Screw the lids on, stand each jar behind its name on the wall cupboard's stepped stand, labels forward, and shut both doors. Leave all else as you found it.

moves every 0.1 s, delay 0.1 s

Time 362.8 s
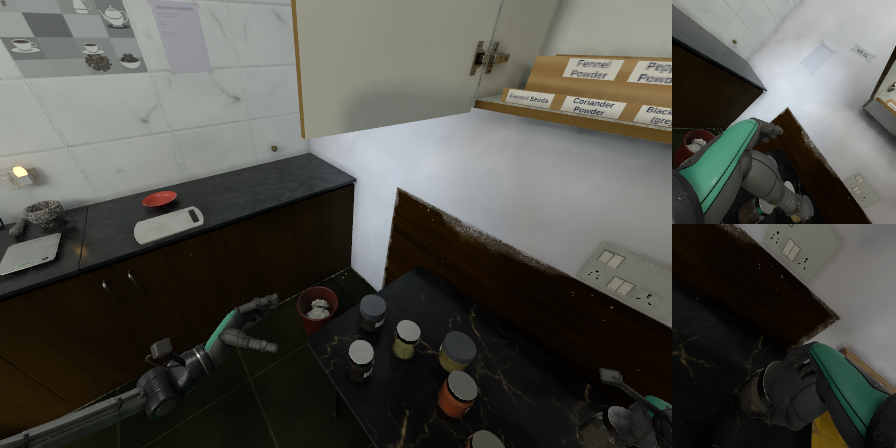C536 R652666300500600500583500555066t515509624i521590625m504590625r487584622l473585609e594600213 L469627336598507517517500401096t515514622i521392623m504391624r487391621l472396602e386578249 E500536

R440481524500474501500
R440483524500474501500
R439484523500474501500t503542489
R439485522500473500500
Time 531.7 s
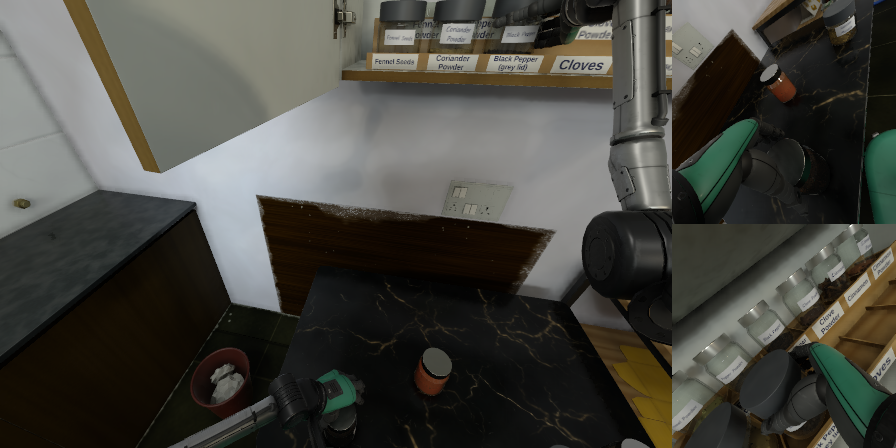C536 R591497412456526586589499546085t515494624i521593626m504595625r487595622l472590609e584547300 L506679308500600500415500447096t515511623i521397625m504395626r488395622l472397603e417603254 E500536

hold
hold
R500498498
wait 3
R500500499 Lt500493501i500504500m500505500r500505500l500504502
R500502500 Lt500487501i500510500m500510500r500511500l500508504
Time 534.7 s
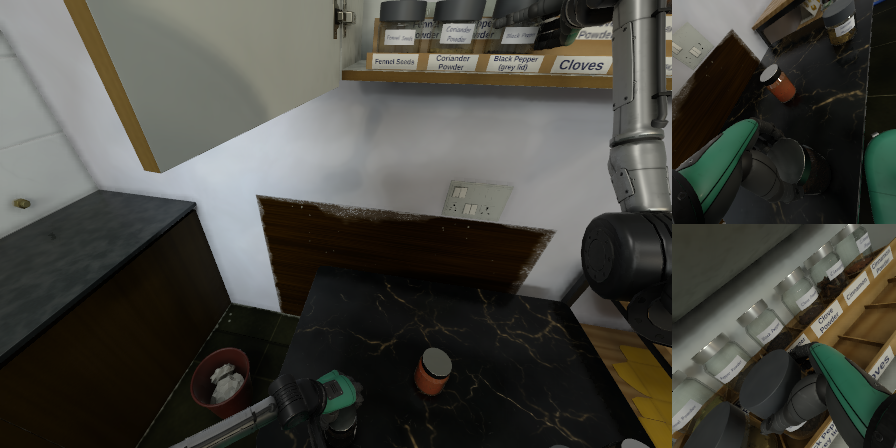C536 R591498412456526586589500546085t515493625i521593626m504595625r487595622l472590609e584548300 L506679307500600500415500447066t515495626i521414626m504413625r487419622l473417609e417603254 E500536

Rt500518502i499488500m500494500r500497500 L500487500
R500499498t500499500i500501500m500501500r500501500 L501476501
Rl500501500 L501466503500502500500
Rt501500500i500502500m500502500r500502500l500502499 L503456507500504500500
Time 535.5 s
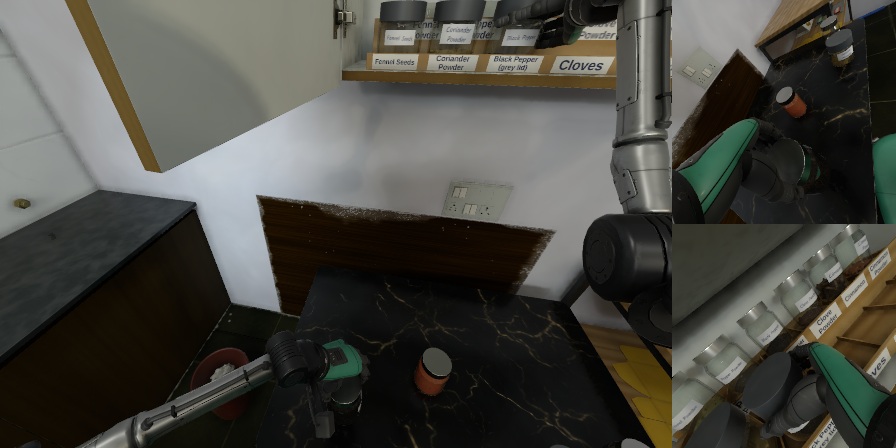C536 R592497410456525586589500546095t515489623i521598625m504600626r487600622l472593608e585548300 L509652313500600500410500456066t515495626i521414626m504413625r487419622l473417609e413598261 E500536

R511494476500500499500t500498500i500505499r501506500l499511495 L511448531499517500500
R512493466t499502502l499507496 L510449533500518500500
R509494459r500501500 L509450533500519499500
R501499453501500499500l500502499 L508455530500517499500
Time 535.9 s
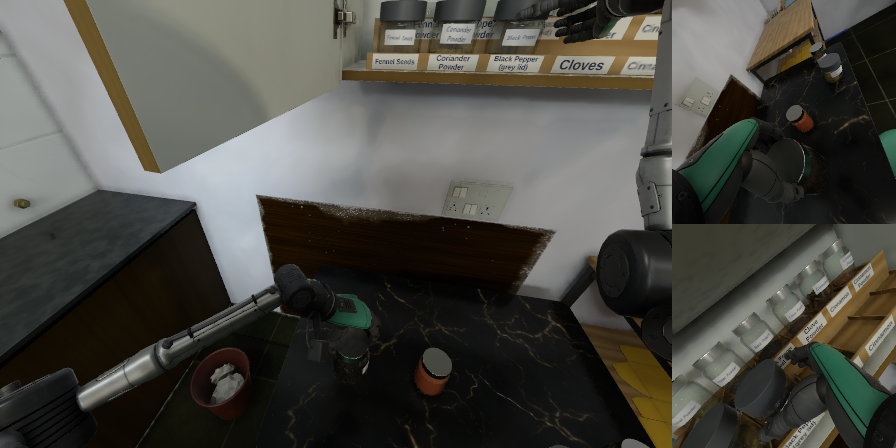C536 R596495399456526586589499546096t515487623i521606624m504606626r488607622l472602603e589552298 L512631326499600500402499478066t515495626i521414626m504413625r487419622l473417609e417590276 E500536

R491508452502500499500 L507462526500515499500
R481522455504501498500e509542479 L504473518500511500500
R474534461506501498500e505550473 L502481512500508500500
R469546470507500498500 L501491506
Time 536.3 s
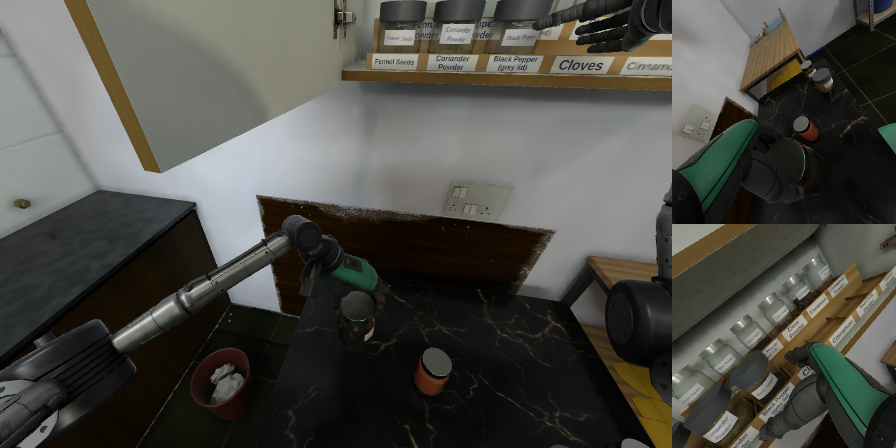C536 R592500381458522588590495544096t515488623i521606624m504606626r488607622l472604602e594565291 L515618336500600500400500498066t515495626i521414626m504413625r487419622l473417609e424583288 E500536

R467553477508499498500
R467559483509496498500
R469562487509494498500e486554447 L500499499
R472563489509492498500e488546442
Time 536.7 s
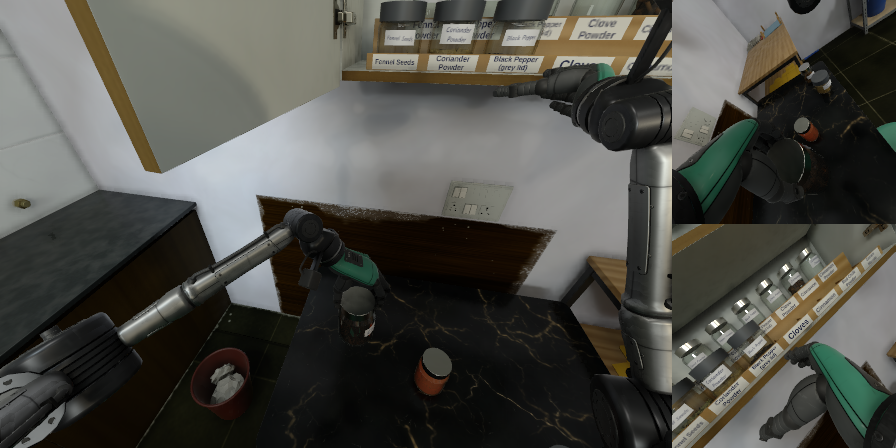C536 R579522371456513589588488545096t515488623i521606624m504606626r488607622l472604602e591588276 L515616337500600500400500500066t515495626i521414626m504413625r487419622l473417609e426581289 E500536

R475563490508490498500e490536440
R477564489507488499500e495526439
R478564488506485499500
R480564487505483498500
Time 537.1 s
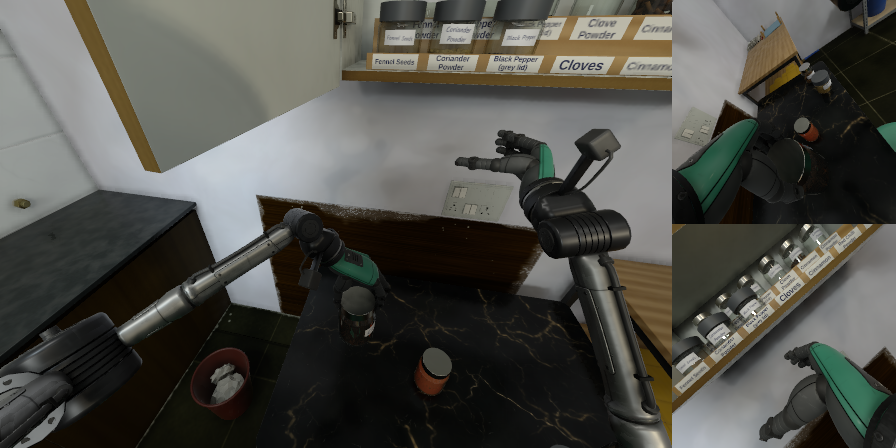C536 R569548367444504583581480555096t515488623i521606624m504606626r488607622l472604602e587604252 L515616337500600500400500500066t515495626i521414626m504413625r487419622l473417609e426581289 E500536

R482563486503482498500
R484563485501480498500
R485562484500478498500
R485561482498477498500
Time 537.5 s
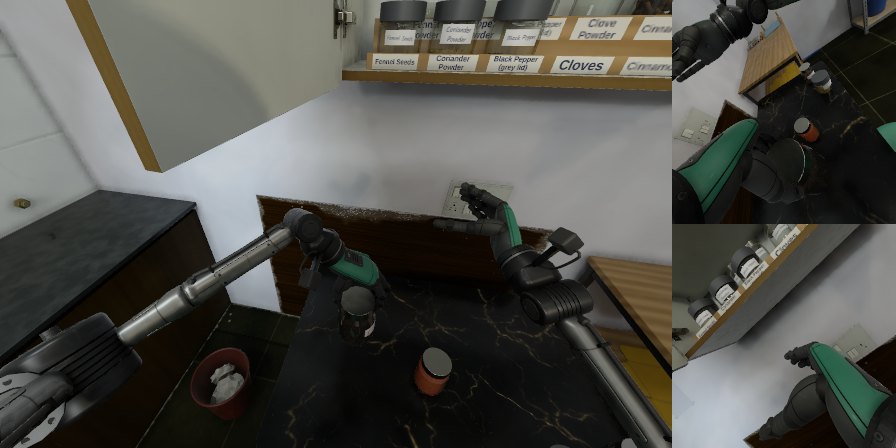C536 R560574360424503565563476574096t515488623i521606624m504606626r488607622l472604602e597601233 L515616337500600500400500500066t515495626i521414626m504413625r487419622l473417609e426581290 E500536

R485560481495477497500
R484559479493476496500e541452520
R483557478491475495500e528459528
R480556479489475495500e516470533
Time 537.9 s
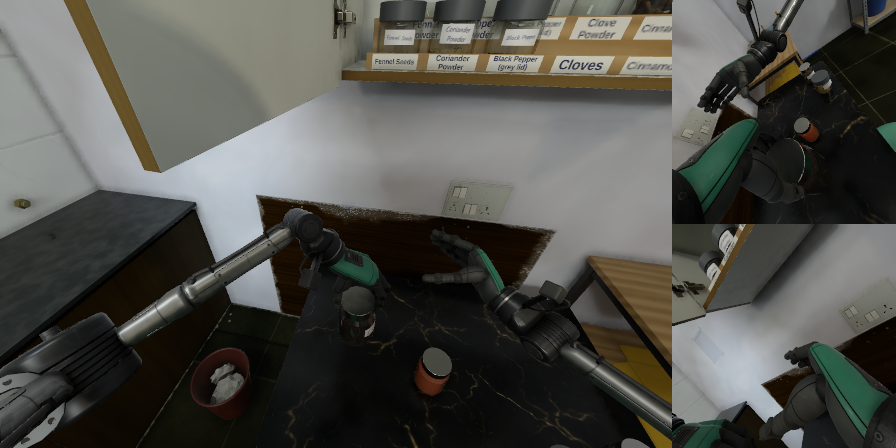C536 R553599351407510537534480592096t515488623i521606624m504606626r488607622l472604602e616583234 L515616337500600500400500500066t515495626i521414626m504413625r487419622l473417609e426581290 E500536

R476552481488476494500
R473546484489479494500
R473537488490483494500
R477526493492487495500
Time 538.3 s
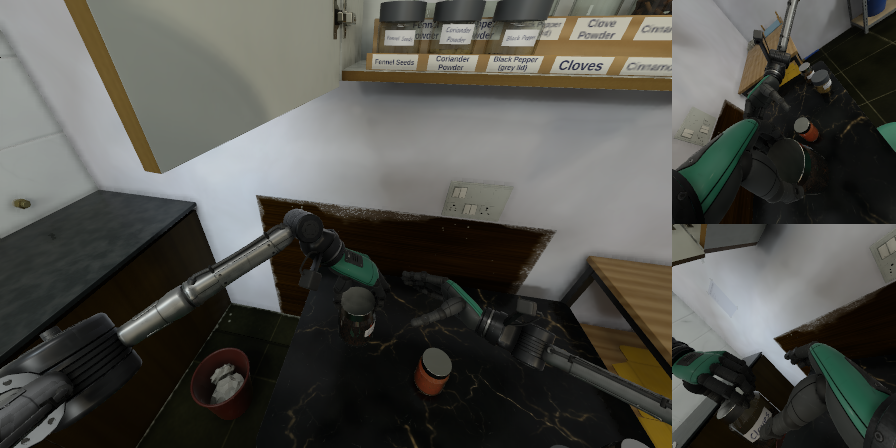C536 R544619342402518507505492600096t515488623i521606624m504606626r488607622l472604602e620575247 L515617337500600500400500500066t515495626i521414626m504413625r487419622l473417609e426581289 E500536

R483515496495492496500
R491506498498496498500
R497502499
hold
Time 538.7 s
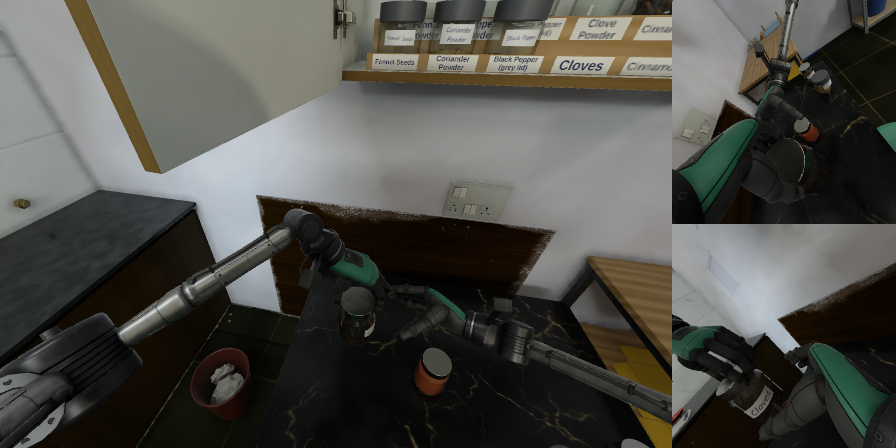C536 R537627340403523492492500600096t515488623i521606624m504606626r488607622l472604602e617576254 L515616337500600500400500500066t515495626i521414626m504413625r487419622l473417609e426581289 E500536

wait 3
R499499501 Lt501460493i499526496
L499499500
hold
hold
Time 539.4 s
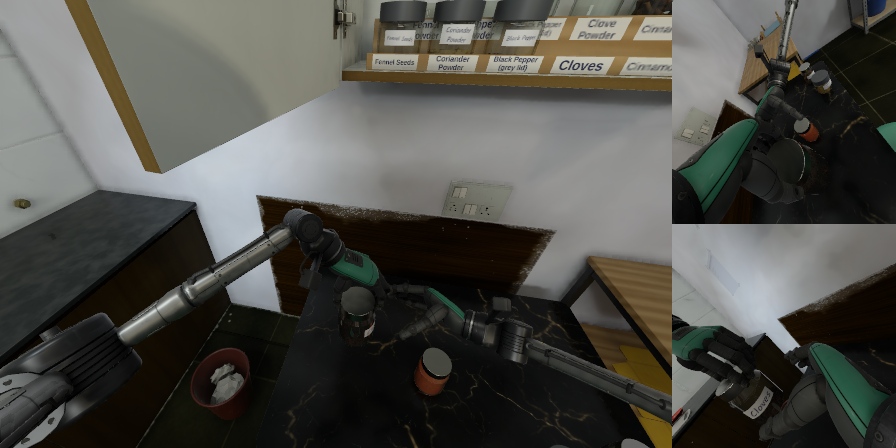C536 R536627340403523492492500600096t515488623i521606624m504606626r488607622l472604602e617576254 L515616337500600500400500500066t515495626i521414626m504414625r487419622l473417609e426581289 E500536

hold
R495500500t500498499i500502499m500502499r500502499l500502499 L500499499500499500500
R488500499 L500499499500497500500
R479499498 L500499500500495500500
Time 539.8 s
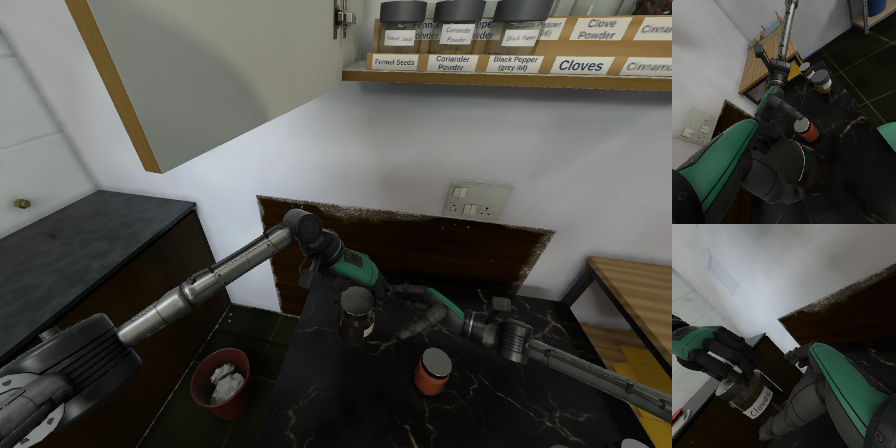C536 R536627340403523492492500600096t515488623i521606624m504607625r488607621l472605602e617576254 L515617337500600500400500500066t514495625i521414625m504414625r487419622l473417609e426582289 E500536

R472499498 L500499500500494500500
R469499498500500501500 L500499500500495500500
R469499498 L500499500500495500500
R473500498 L500499500500496500500
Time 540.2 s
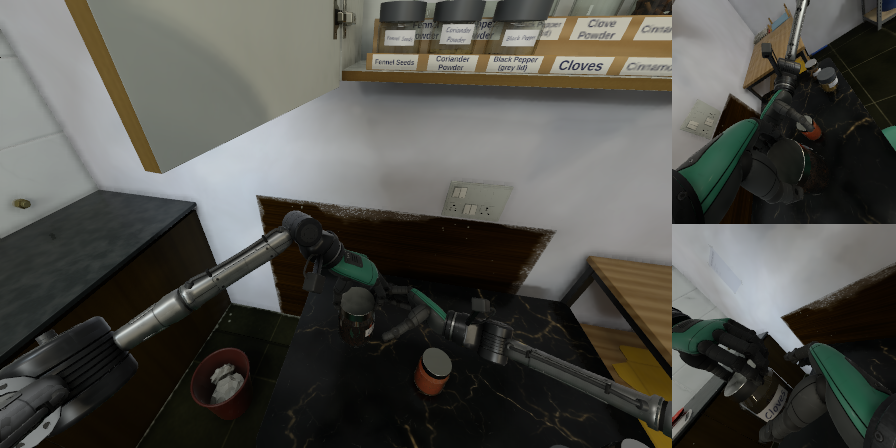C536 R525626339403522492491500600096t515486622i521604625m504608625r488609621l472606601e614580256 L515617337500600499400500492066t514495625i521414625m504414625r487419622l473417609e425582289 E500536

R476500498 L500498499500497500500
R482499498
R488499498
R494500499 L500499500
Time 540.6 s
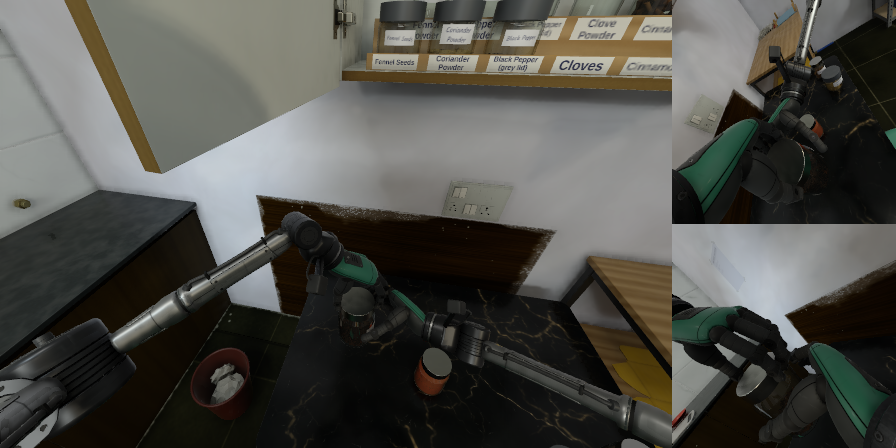C536 R515626339403522492492500600096t515486622i521604625m504608625r488609621l472606601e611583258 L515617337500600499401500488066t514495625i521414625m504414625r487419622l473417609e424582288 E500536

Lt503459494
L500499500
hold
hold
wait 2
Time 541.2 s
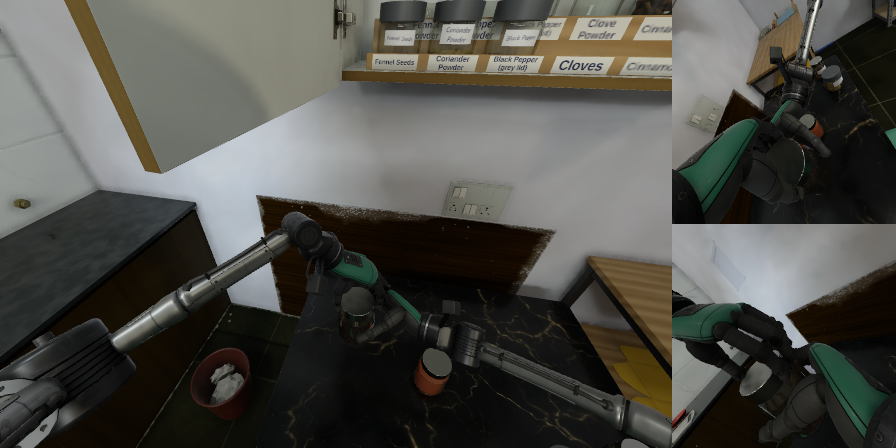C536 R514627339403522492492500600096t515486622i521604625m504608625r488609621l472606601e610584258 L515617337500600499401500488066t515495626i521414625m504414625r487419622l473417609e424582288 E500536

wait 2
Rt500504502i500494501m500494501r500494501l500495503
Rt500510503i500489501m500488501r500489501l500491505
Rt500511502i500490500m500489500r500489501l500491505
Rt500509501i500494499m500488500r500488500l501491504
Rt500502500i500493499m500488500r500488500l501490504
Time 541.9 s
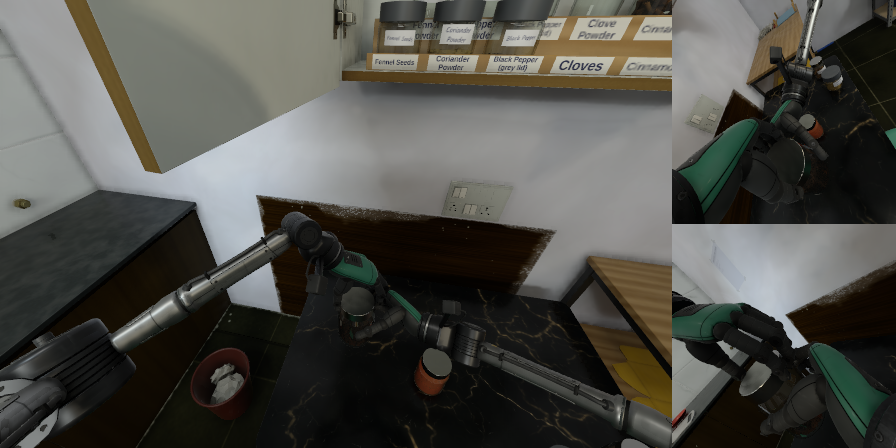C536 R514627339403522492492500600086t515495625i521593626m504597625r488599622l472598606e610584258 L515617337500600499401500488066t515495626i521414625m504414625r487419622l473417609e424582288 E500536

Ri500501500m500497500r500494500
Rt500518502i500495501m501500500l500498501
Rt501539499i500486500m501496500
Rt503549494i500477498m500489499r500493500
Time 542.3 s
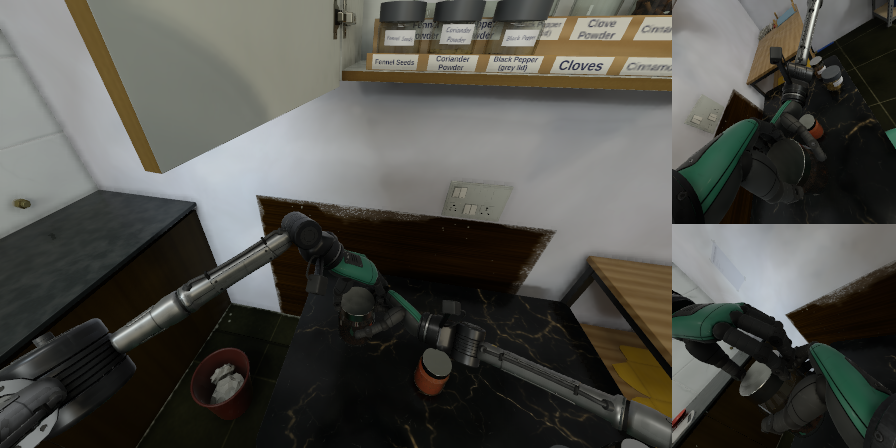C536 R514627338403522492492500600078t515497625i521590626m504591625r488589622l473589609e610584258 L515617337500600500401500488066t515495626i521414625m504414625r487419622l473417609e424582288 E500536

R501500500t503546494i499476498m500487498
Rt503545493i499475498m500486498 Lt504458493m501518496
Rr500492500
Rm500487499
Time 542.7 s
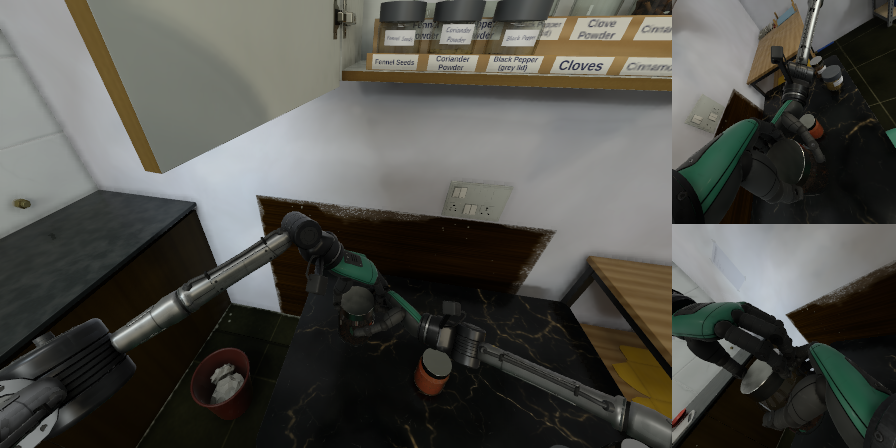C536 R514627338403522492491500600075t515501625i520590626m504591625r487590622l473590609e610584258 L515617337500600500401500488066t514495625i521414625m504414625r487419622l473417609e424582288 E500536

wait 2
Lt502479499i499513499m501509498
Lt499500500i500501500m500501500
Lt500501500i500499500m500499500r500499500l500499500
Lt500501500i500499500m500499500r500498500l500498500
Lt501501500i500498500m500499500r500497500l500497500
L500498499t500502500i500498500m500498500r500497500l500497500
L499494499t501508500i500489500m500489500r500489500l500491499
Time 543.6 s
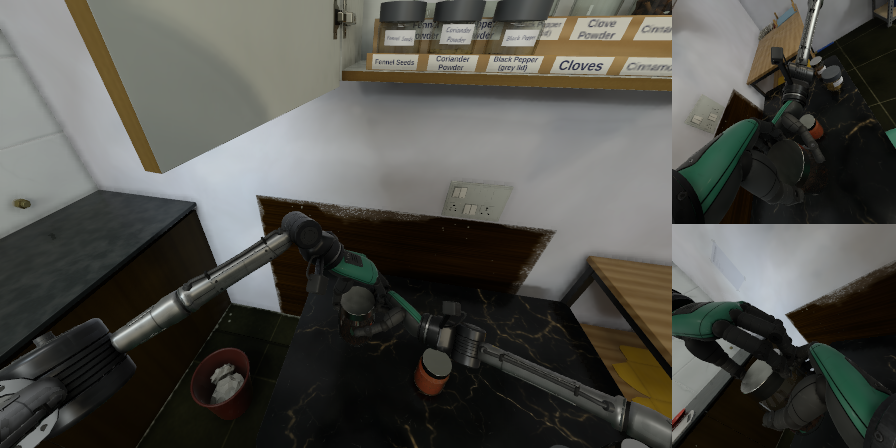C536 R514627338403522492492500600074t516501625i520590626m503591625r487589622l473590609e610584258 L515616337500600499401500488071t514498625i521411625m503411625r487417622l473415609e424582288 E500536

L499488500t501508500m501487500r500485500l500488497
L495478500i500494500m501492500r500487500l500490496
R500498500t501545494r501492500 L490470500501500498500t500500499m500499500
R503493502500502500500 L480463500501501497500m500502500
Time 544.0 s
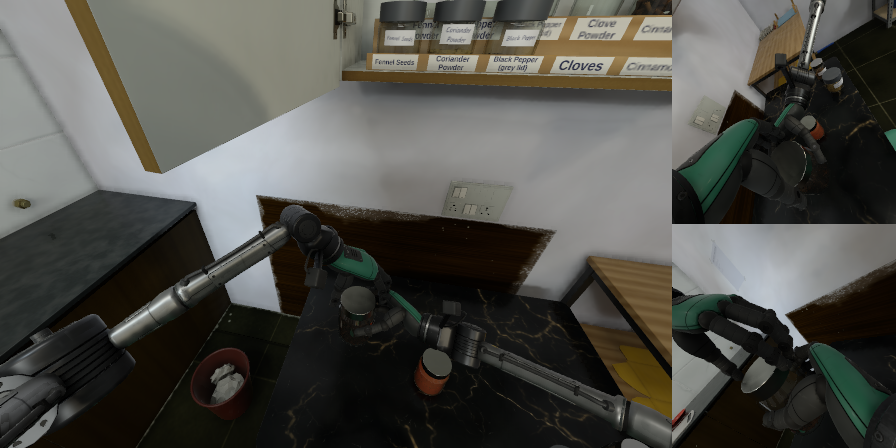C536 R514627338403522492492500600074t516501625i520590626m503591625r487589622l473590609e610584258 L514612337500600499401500488091t515506625i521400625m504399626r487402622l473403606e424581289 E500536

R508486504500504499500 L470463499501502496500t500500499
R515476507500507499500 L461473499501503495500t500501500
R522466511500510499500 L456489498501504495500
R528457514500512500500 L458510497500504496500
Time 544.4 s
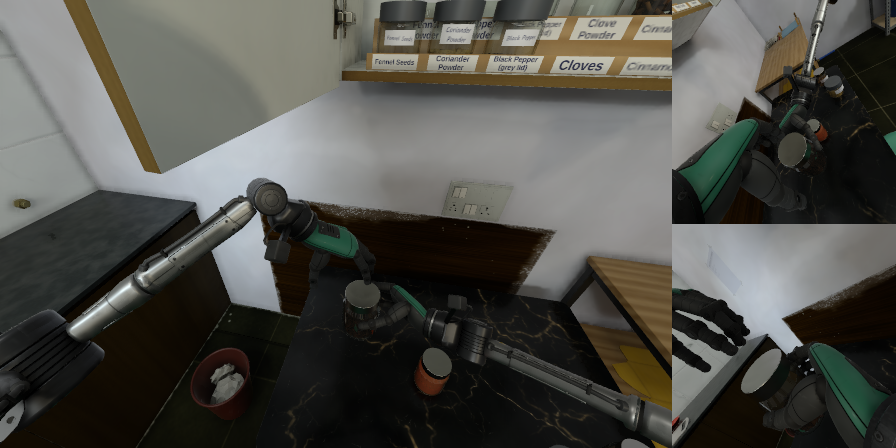C536 R517622340403523497497500600074t515501625i520590626m503591625r487589622l473590609e613581256 L503598337506600501401506490089t515505624i521401626m504400626r487400622l473404606e415577287 E500536

R532451516500514500500 L463529497500505498500
R533449518500515500500 L472546497499505501500
R533449518500515500500 L480556497499505503500
R533449518500514500500 L487562496499504503500
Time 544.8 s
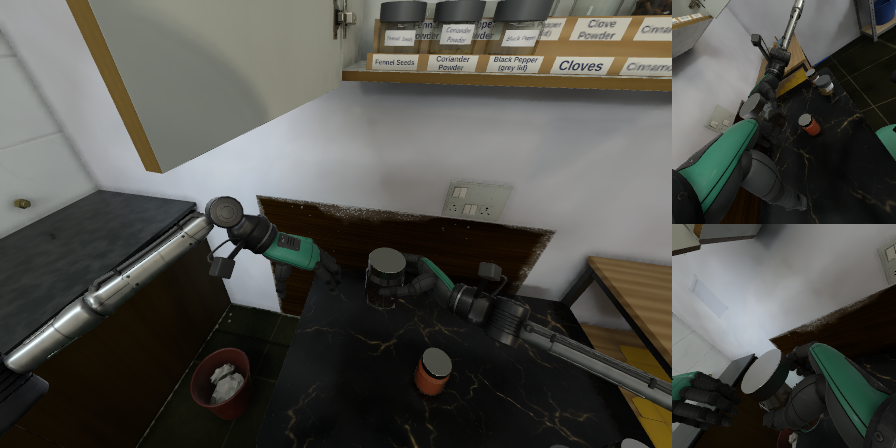C536 R530603348404524516517501599074t515501625i520590626m503591625r487589622l473590609e621573250 L488608336509600501400509497090t515506624i521401626m504400626r487400622l473404606e405580278 E500536

R533448517500514501500 L490563496500504503500e501512490
R533448516500514501500t500545494e512473494 L493563495500504504500
R533448515500515500500e511471495 L493562495500504504500
R534447514501515500500e509470495 L495556495500503504500
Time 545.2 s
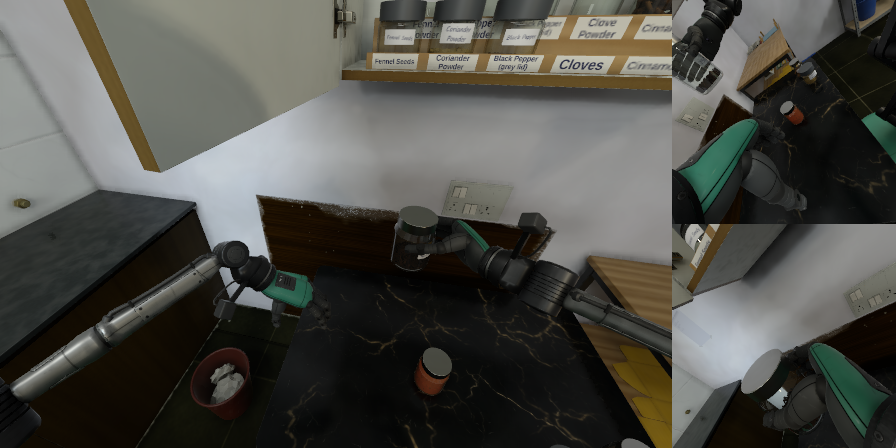C536 R544582356410524535537501593074t515501625i520590626m503591625r487590622l473590609e626562246 L483634335505600500400505503090t515506624i521401626m504400626r487400622l473404606e406585273 E500536

R534448513501515501500e507472495 L496547496501503503500
R535448511501515501500 L498534497501502502500
R535448509500515500500 L499522497
R536448507500515500500 L499511498
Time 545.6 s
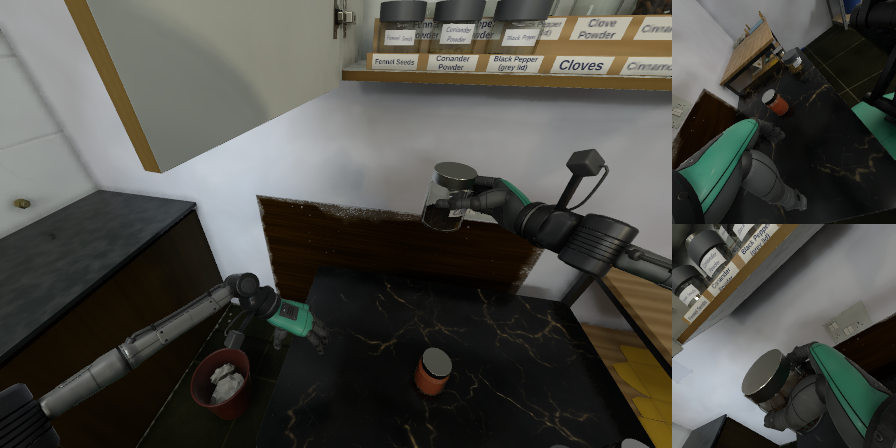C536 R559561362419523554556501583075t514501625i520590626m503591625r487590622l473590609e629550244 L482654333501600500400501507090t515506624i521401626m504400626r487400622l473404606e410590272 E500536

R536448506500515500500
R537449504500515500500
R538449502501515500500t503545494
R540450500501515500500
